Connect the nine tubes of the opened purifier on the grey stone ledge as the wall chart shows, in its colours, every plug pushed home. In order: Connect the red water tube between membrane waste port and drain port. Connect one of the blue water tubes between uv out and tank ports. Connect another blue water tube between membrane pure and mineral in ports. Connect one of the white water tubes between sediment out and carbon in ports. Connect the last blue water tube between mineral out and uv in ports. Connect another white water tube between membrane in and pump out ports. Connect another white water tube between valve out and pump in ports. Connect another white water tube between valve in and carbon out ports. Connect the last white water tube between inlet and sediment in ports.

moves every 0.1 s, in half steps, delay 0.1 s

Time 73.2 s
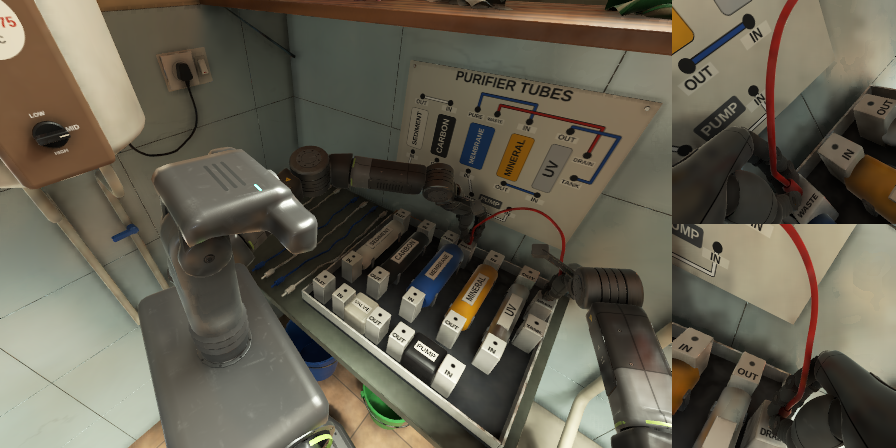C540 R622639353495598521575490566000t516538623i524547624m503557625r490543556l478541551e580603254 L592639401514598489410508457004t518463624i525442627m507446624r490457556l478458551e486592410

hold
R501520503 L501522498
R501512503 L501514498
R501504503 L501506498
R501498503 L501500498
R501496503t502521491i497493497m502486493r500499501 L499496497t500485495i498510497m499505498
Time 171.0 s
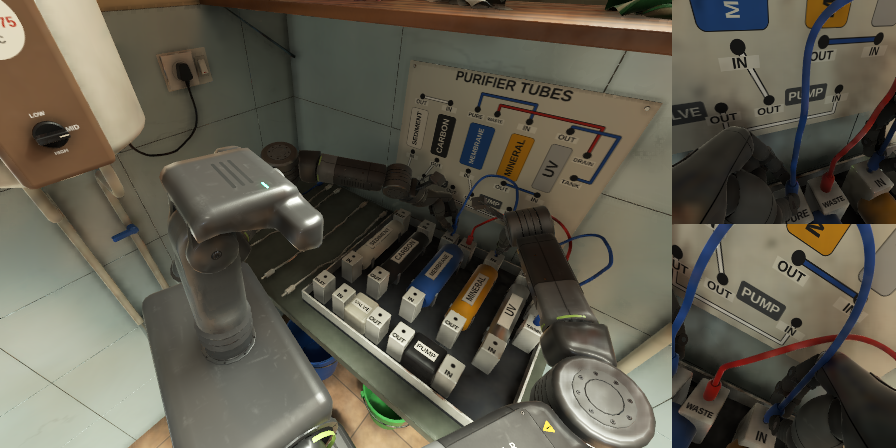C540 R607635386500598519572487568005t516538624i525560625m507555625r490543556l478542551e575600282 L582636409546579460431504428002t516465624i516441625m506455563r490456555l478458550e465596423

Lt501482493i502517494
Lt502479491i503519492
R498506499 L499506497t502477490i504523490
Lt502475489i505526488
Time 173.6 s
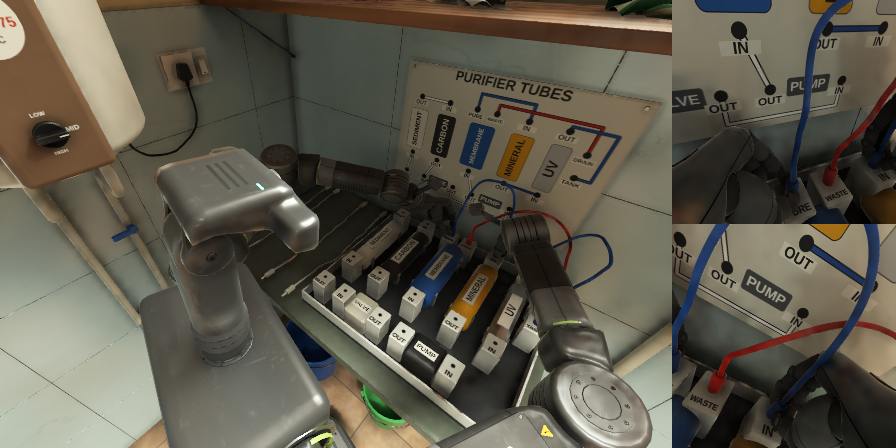C540 R607639386499598519572487568000t516542622i526562626m506548621r490543556l478542551e576602282 L582640409547579460431504428000t517463623i516441625m506455563r490456555l478458550e465597424

Rt500501500i500501500m500501500 Lt501500500i500499500
Rt500500499 Lt501500499
Rt500500499i500502500m500503500 L498498499t501501499i499498499
Rt500499499i500502500m500503500 Lt500501499i499498500
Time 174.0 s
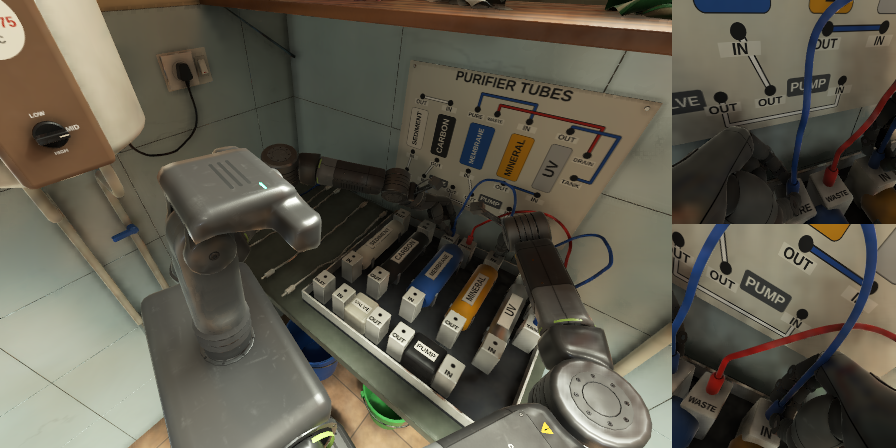C540 R607638386499598518572488568002t516538623i526564626m506548620r490543556l478542551e576601282 L582640410546579460431504428004t518466623i516439625m506455563r490456555l478458550e465597424

Rt500499500i500503500m500504501 Lt500501500i500497500
Rt499491501i499507500m501516503r500500503l500499501 Lt500502500
Rt499486501m501522504r500499504l501498505 Li500499500
Rt499486501i498503499m500523503r500497505l500499504 Lt500503500m500500501r500501501l500501501
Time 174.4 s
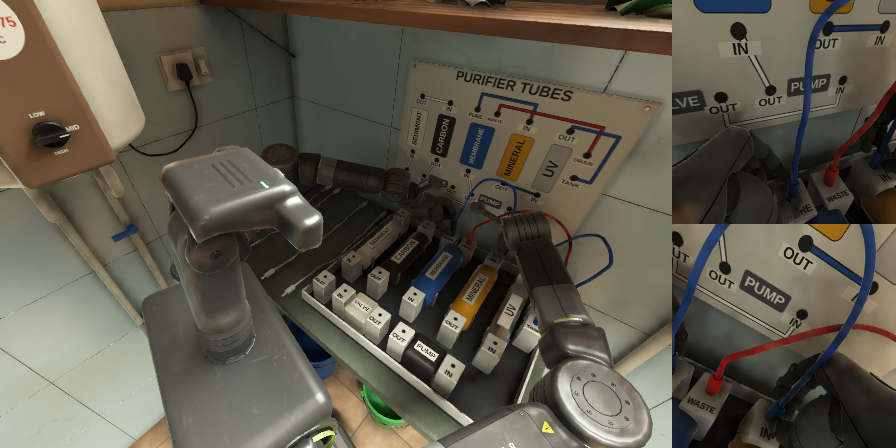C540 R608638386500598518572488568015t515533623i525569626m506558622r490543557l478541552e576601282 L582639410546579460431504428007t518467623i516436625m506455563r490456555l478458550e464597424

Rt500493501m500509502r500498505l500499503 Lt499504501i500498501m500501505r500502504l500502503
Ri499499500m500500501r500500504l500500502 Lt498504501m500501504r500502507l501502506
Rt500501500m500496501r500501503 Lt498503501i500498500m500501507r500502506l500501504
R501494494r500500502l501500502 L495494501i499499500m500500505r500500502
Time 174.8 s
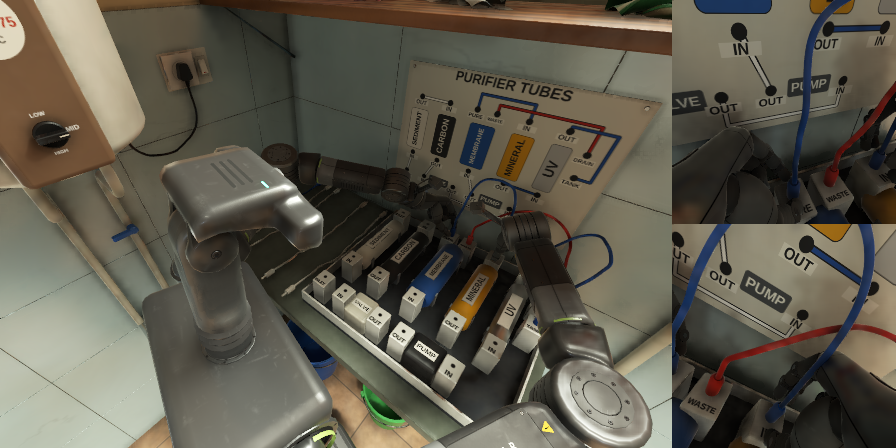C540 R607638386500598518572487568032t515523624i524570625m507571625r490541563l478540556e576601282 L582639410546579460431504428011t517471624i516434626m506456567r490459560l479460555e464597424

R506486490r500500502 L489486507r500501503l500500502
R514474480l500500502 L477476519t499501500m500500502r500501503
R520464470r500500501 L467470532502502501500m500500502e467486508
R520452463500498500500 L457468549506504501500m500500502r500500502l500500502
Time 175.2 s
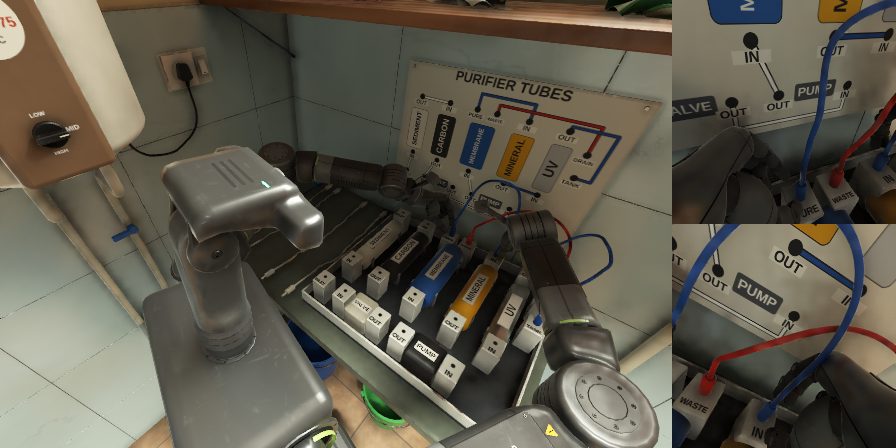C540 R609636384500598518572487568030t515524624i524570626m507569625r490541566l478540558e576600281 L580637412546579460431504428013t515473624i515433626m506457571r490460564l478460557e462596424

R512440461501496503500 L450468564513508501500m500500502
R498424464501492503500l501499501 L443470576521514501500
R480412467500490504500 L440478581527522502500l501501501
R463404473500488504500 L437488581531526502500
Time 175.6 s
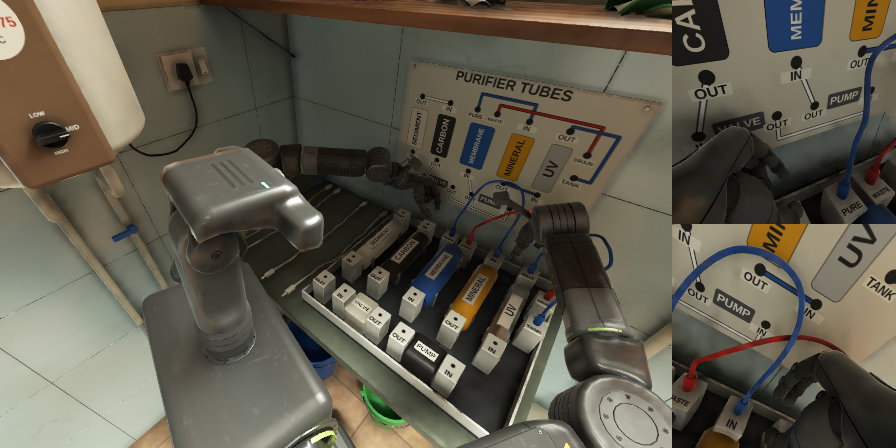C540 R611624377498598519570488571030t515524624i524570626m507569625r490541566l479539559e577597276 L570631425543583465426510433013t515473624i515433626m507457573r490460566l478460559e453595427

R454402475500488504500 L435496578533526503500e452516511
R446406477500488504500 L434502572534526502500e448516509
R435408480499488506500 L434502568534526502500e454516507
R426418484499488506500 L435506566536528503500e455522506
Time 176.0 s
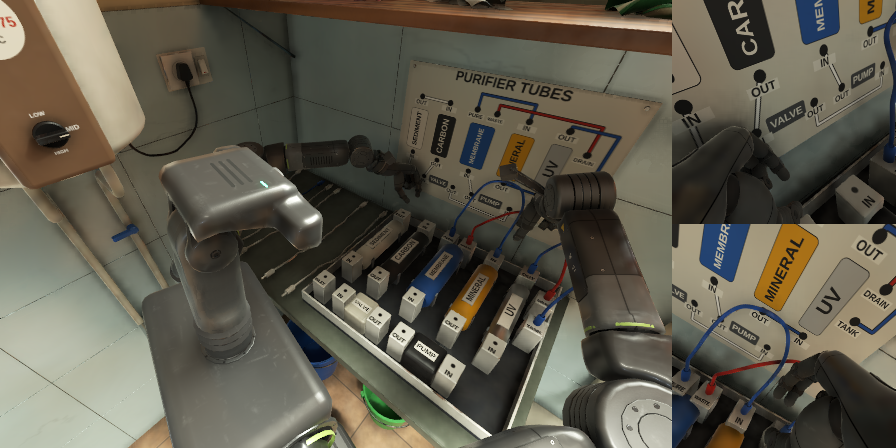C540 R602606373494598518565490576030t515524624i524570626m507569625r490541566l479539560e576589272 L558631440537590476416521450013t515473624i515433626m507457574r490460566l479461559e443598429

R419424487499488506500 L434506563536528503500e456522504
R410436491500488504500 L434508563536528503500e457522502
R405446492501488505500 L436508560536526503500e464520502
R397458497500488507500 L436508557536526503500e462520501
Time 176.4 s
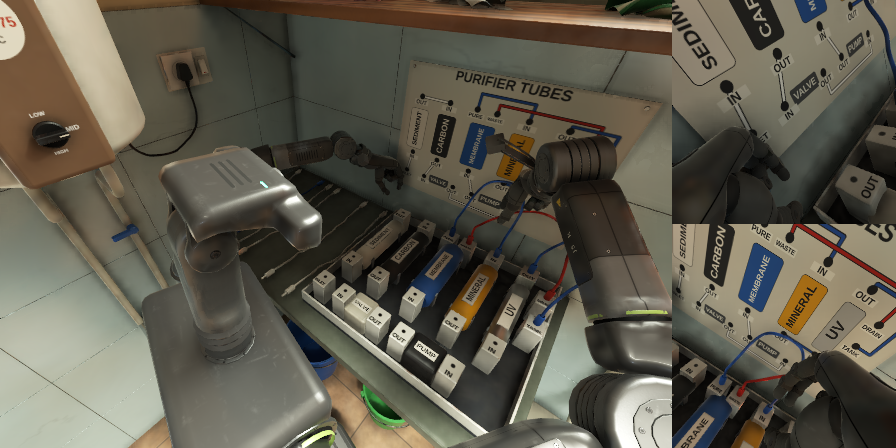C540 R586593371489598517559492581030t515524624i524570626m507569625r490541566l479539560e573582271 L545633453532594491409529472013t515473624i515433626m507457574r490460566l479461559e434602430

R396470498499488506500e488474504 L437510555536528503500e464518502
R393488504499488506500 L437512555536528503500
R392494505500486504500 L438508556536528503500
R391512507500486507500 L436512553534526502500
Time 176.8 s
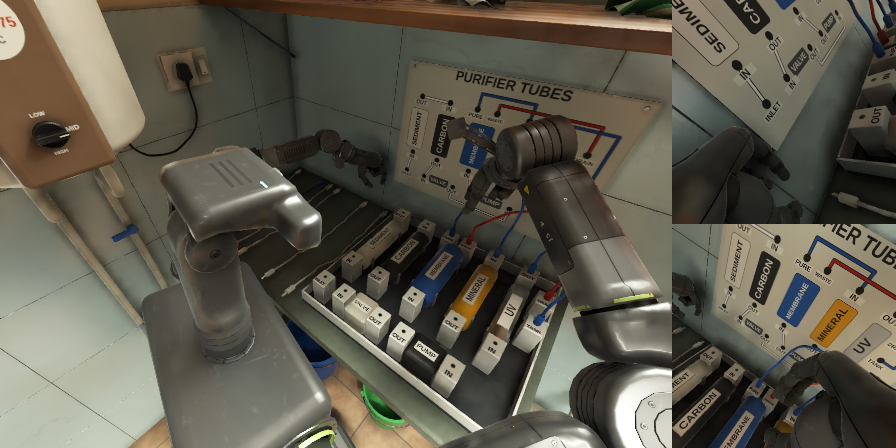C540 R566588372484597516553495585030t515524624i524570626m507569625r490541566l479539560e571577272 L533635465531595507405531495013t515473624i515433626m507457574r490460566l479461559e427605430

R394522509500488507500 L436514553534526502500
R398532511500488507500 L436514553536526503500
R401544513500488504500 L437514551536528503500
R406554514500486504500 L438514549536528503500
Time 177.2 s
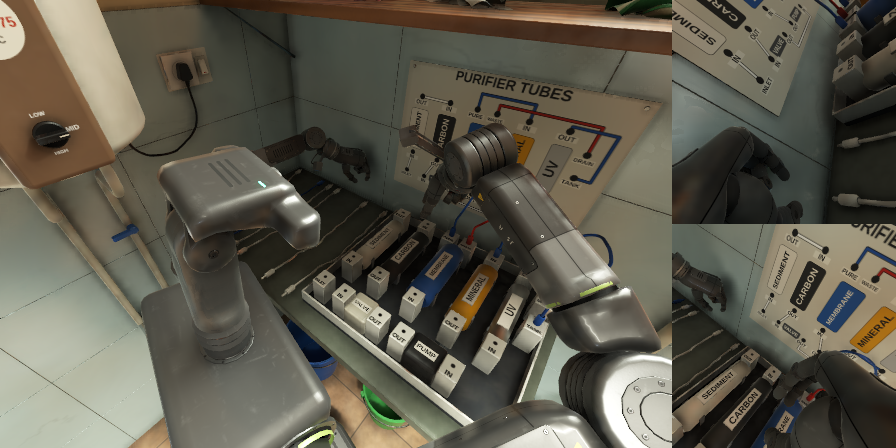C540 R546593374479597514546496589030t515524624i524570626m507569625r490541566l479539560e570576275 L521638476532592523406529518013t515473624i515433626m507457574r490460566l479461559e421609429

R414566511499488506500 L437514551536528503500
R421574511500488507500 L438516549536526503500e483504497
R429582509500488507500 L436518548536526503500
R438588510501488505500e503534530 L436518545536526503500
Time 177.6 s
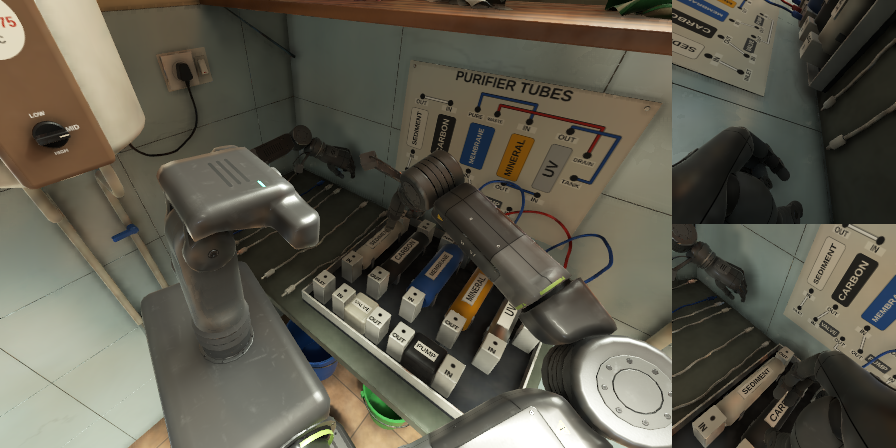C540 R528608377474596512537498593030t515524624i524570626m507569625r490541566l479539560e571582282 L508642488537584539412519543013t515473624i515433626m507457574r490460566l479461559e416611428

R448594509500488504500e505538526 L435520543536526503500
R459594506500488504500e507544523 L437522539533526503500e491506499
R467592504500488504500e509552520 L443526533531524502500e490514497
R477578503500490504500e507546516 L454522526527520502500e494510499
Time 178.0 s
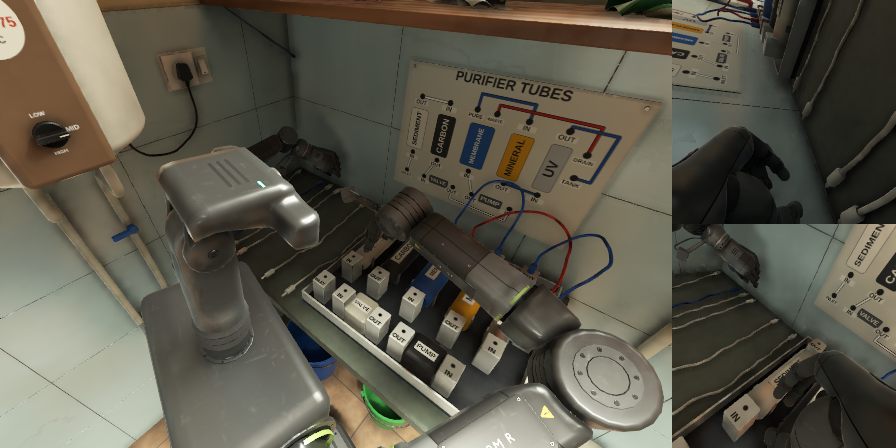C540 R520624379471595510531500595030t515524624i524570626m507569625r490541566l479539560e571587285 L498646496542576549419508558013t515473624i515433626m507457574r490460566l479461559e414612428

R486556501501494503500 L465516516520514502500
R492532498501496503500 L477508507511508502500
R495514497 L490502501504504500500
R499502497
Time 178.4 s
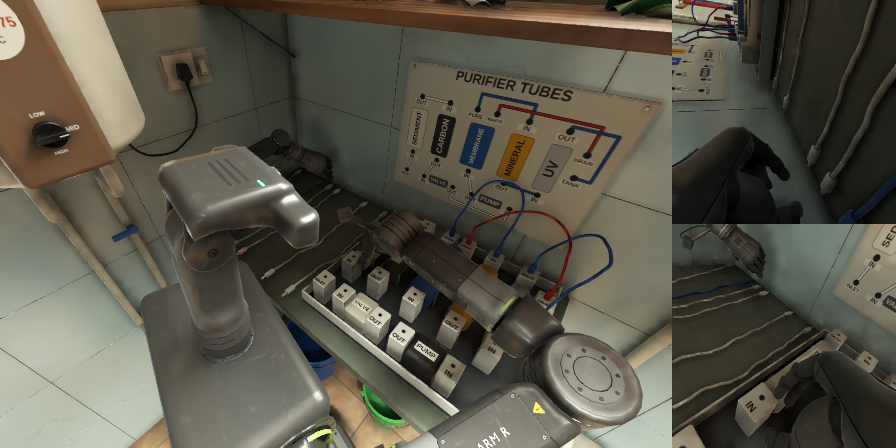C540 R517634380469595508527500596030t515524624i524570626m507569625r490541566l479539560e573594287 L492649499546571553424500565013t515473624i515433626m507457574r490460566l479461559e412614427

hold
hold
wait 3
L500496496
hold
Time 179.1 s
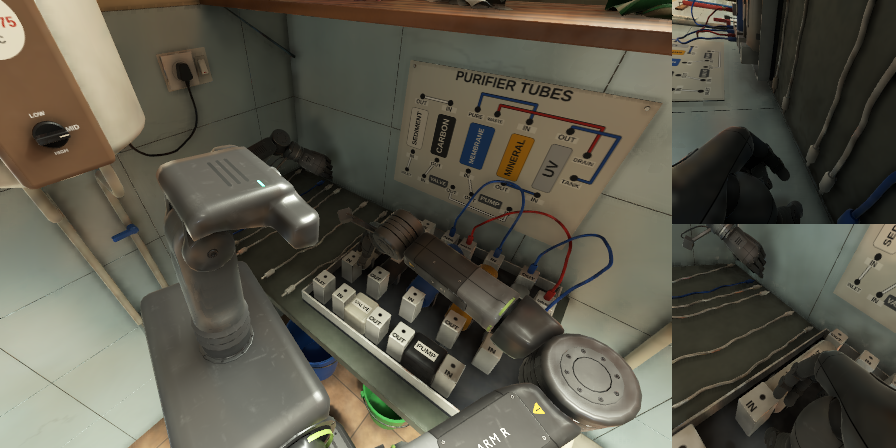C540 R517634380469595508527500596030t515524624i524570626m507569625r490541566l479539560e573595287 L492649500547571553425500566013t515473624i515433626m507457574r490460566l479461559e412614427

hold
hold
L499508497505500496500
L499520497510502492500
L498540496518502485500
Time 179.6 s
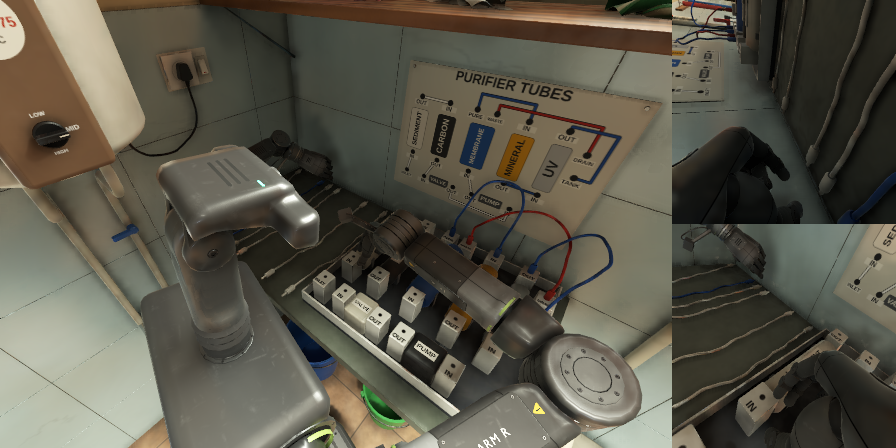C540 R517634380469595508527500596030t515524624i524570626m507569625r490541566l479539560e573595287 L492650499548569554425500566013t515473624i515433626m507457574r490460566l479461559e412614427

L498550496522502483500
L498554496521502485500
L499544497514502488500
L499530497
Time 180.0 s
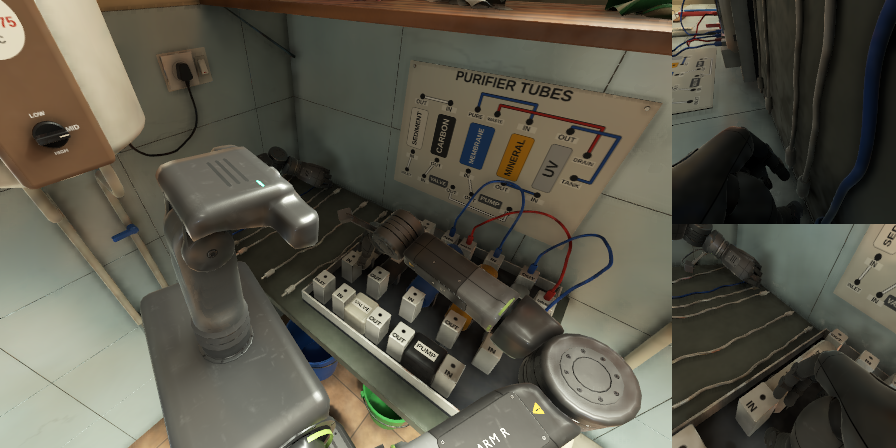C540 R517634380469595508527500596030t515524624i524570626m507569625r490541566l479539560e573595287 L492659500555557561426499567013t515473624i515433626m507457574r490460566l479461559e407617425

L499518497
hold
hold
hold
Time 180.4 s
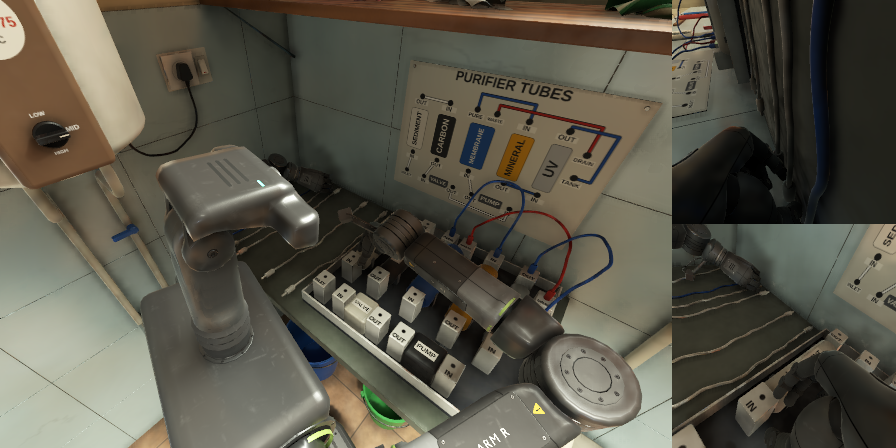C540 R517634380469595508527500596030t515524624i524570626m507569625r490541566l479539560e573595287 L492663500556555562426500567013t514473624i515433626m507457574r490460566l479461559e407619425

Lt501496500i501506500
L499498497
Li501506500
Lt500496500i501507499
Li501507499
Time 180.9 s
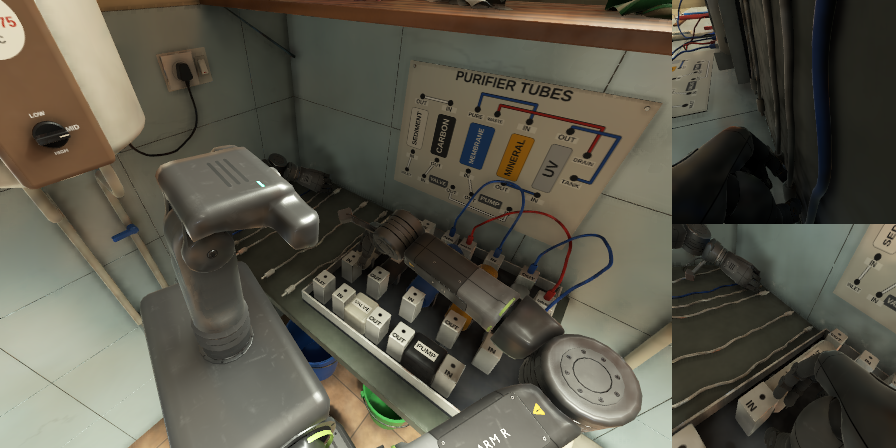C540 R517634380469595508527500596030t515524624i524570626m507569625r490541566l479539560e573595287 L492662500556555562426500567008t515470624i515437626m507457574r490460566l479461559e407619425

Lt500497500i501507499
Lt500496500i501506500
Lt500496499i501506498
Lt501489497i502512496m500500498r500500497l500500498
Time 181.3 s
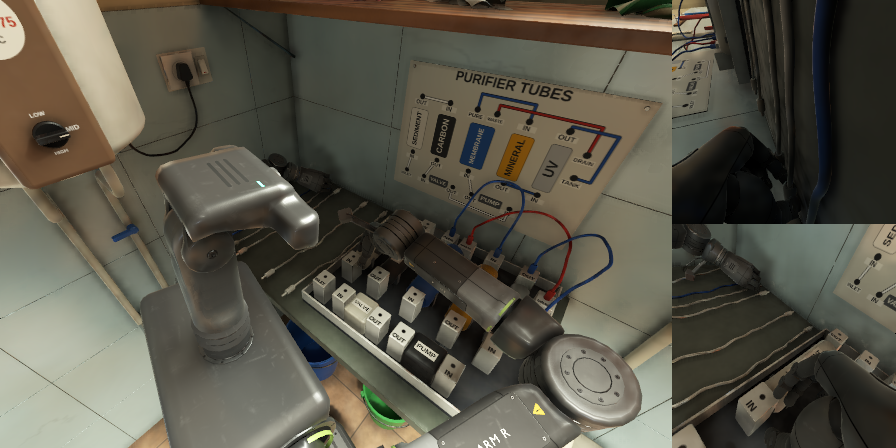C540 R517634380469595508527500596030t515524624i524570626m507569625r490541566l479539560e573595287 L492662499556555562426500567004t515467625i515441626m507457574r490460566l479461559e407619425

Lt502484495i503517493m500500497
L499494497t502485495m500500497r500500497l501500497
L498482496t501484495i503518493m500500497r500500497e495504497
L497478498m500500497r500500497l501499498
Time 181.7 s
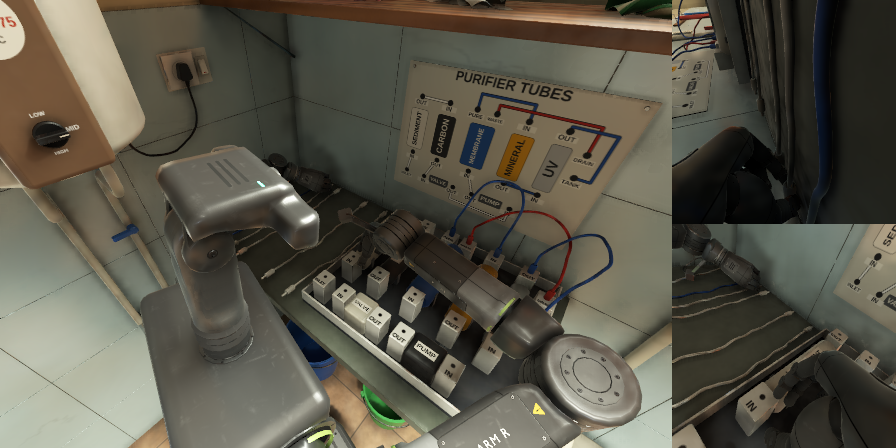C540 R517634380469595508527500596030t515524624i524570626m507569625r490541566l479539560e573595287 L492662500556555562426500567002t515466624i516442626m507457571r490460563l479461557e407619425

L498482496t501489497i502512496m500500497r500500497l500500498
Lt500493498i501508498m500500497r500500497l500500498
Lm500500497l500500498
Lm500500497r500499498l500499498
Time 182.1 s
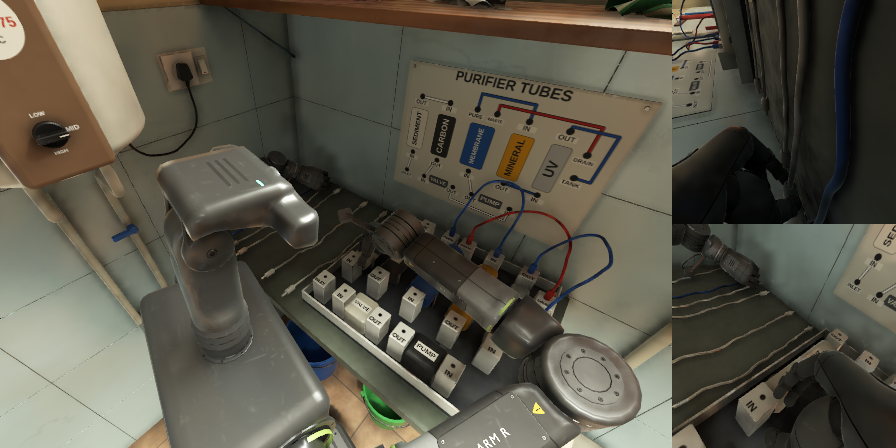C540 R517634380469595508527500596030t515524624i524570626m507569625r490541566l479539560e573595287 L492660499556555562426500567003t515467624i516442626m507457567r491460559l479461554e406619425

hold
L499494497t501491498i502510497m500499498l500499499
L499490497t501486496i502514495r499499499l500499499
L498482496499500502500t501485495i502515494
L497470493496500502500t501484495i502516494m500499499r499499499l500499499
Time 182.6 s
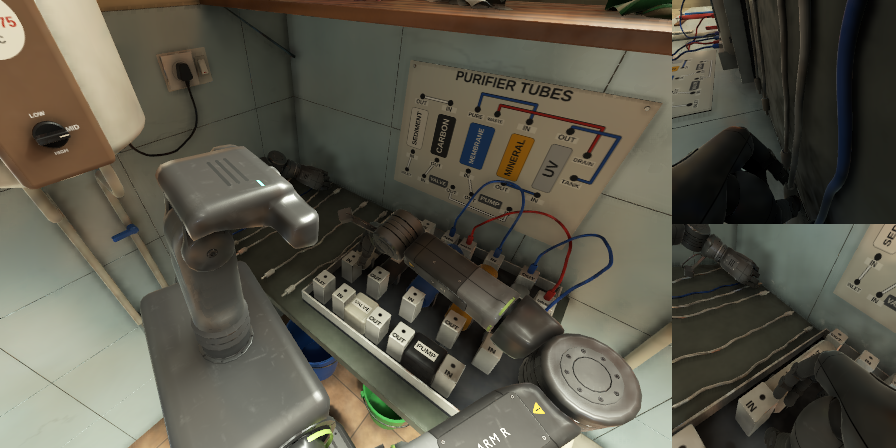C540 R517634380469595508527500596030t515524624i524570626m507569625r490541566l479539560e573595287 L492659499556555562426500567003t515467625i516442626m507456564r490459557l479459552e406619425

L496456491494498506500r500499499
L497442486490498508500
L497430482488498512500
L496418479482498515500
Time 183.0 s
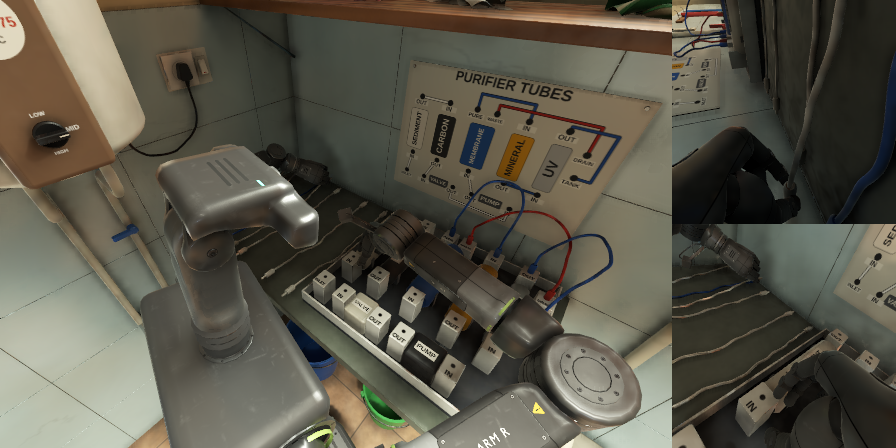C540 R517634380469595508527500596030t515524624i524570626m507569625r490541566l479539560e573595287 L491653498553559560425500566003t515467624i516442626m507455563r490458556l478458551e405617424

L495408474478498517500
L493398468476496521500
L492394463472494523500
L491394460468492525500t502481493i503518493m500500499r500499499
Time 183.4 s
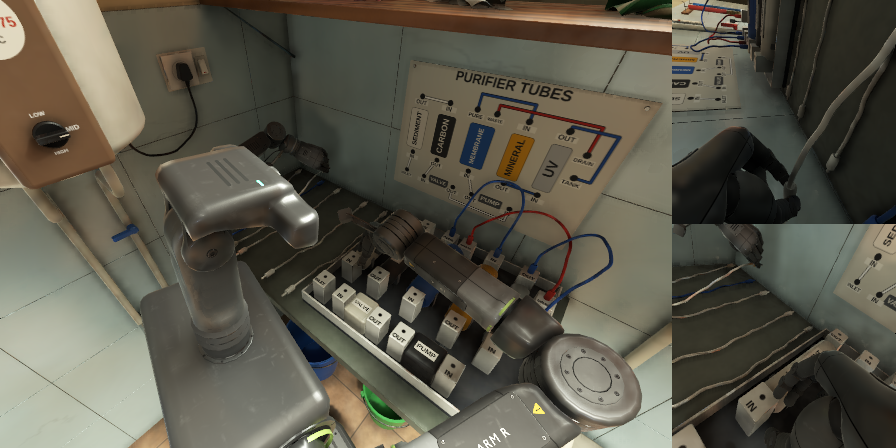C540 R517634380469595508527500596030t515524624i524570626m507569625r490541566l479539560e573595287 L490635493544574551424500565003t515467624i516442626m507455563r490458556l478458551e409612426

L491398457467490527500t503478492i504521492
L491404453467490527500t503475490i505524489e551452512
L491410448466488526500t503473489i505527488
L492414447465486523500t504470487i505530485
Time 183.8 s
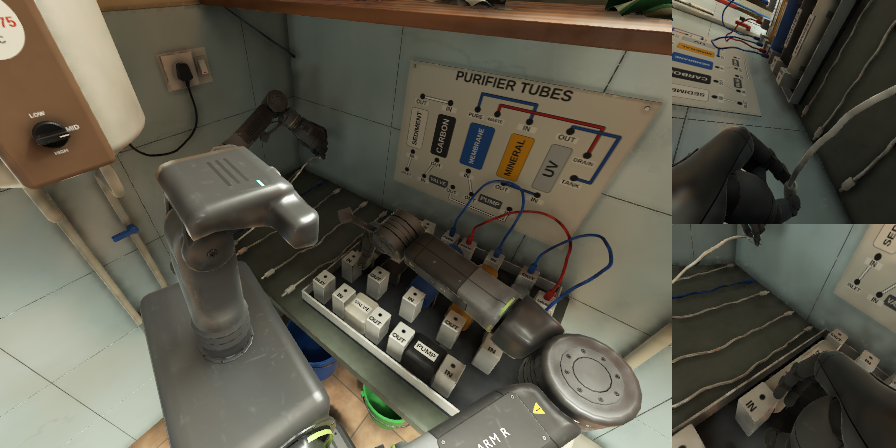C540 R517634380469595508527500596030t515524624i524570626m507569625r490541566l479539560e573595287 L488619486530587538421500561002t515466624i517442626m507455563r490457556l478458551e416606428

L491420445465486523500t504469486i506530485
L492426444466484522500
L492432444466482522500
L490436443467480520500t504471487i506528486
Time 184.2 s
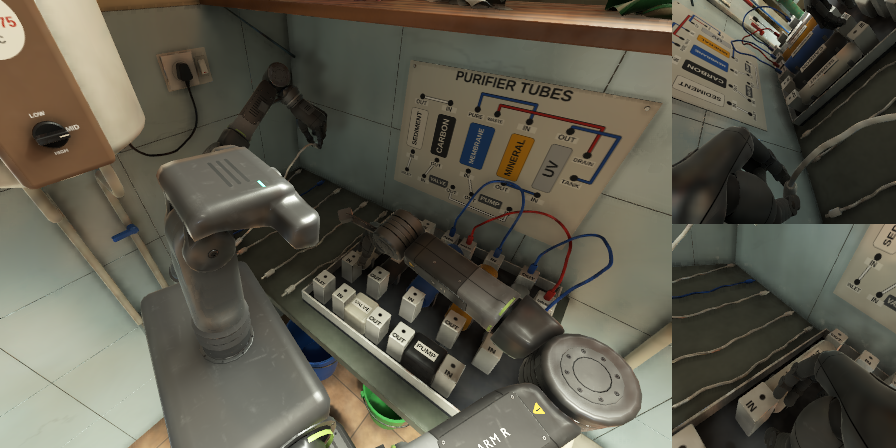C540 R517634380469595508527500596030t515524624i524570626m507569625r490541566l479539560e573595287 L485603474511598517414501552002t515466624i516443626m507455562r490457556l478458551e426595428

L490438443465480519500t503479492i504521491l500500499
L491442441466478514500t502485495i503515494e508468491
L491446441466476514500t502484495i503517494e496466488
L488448442467474513500t502485495i503516494e482468487
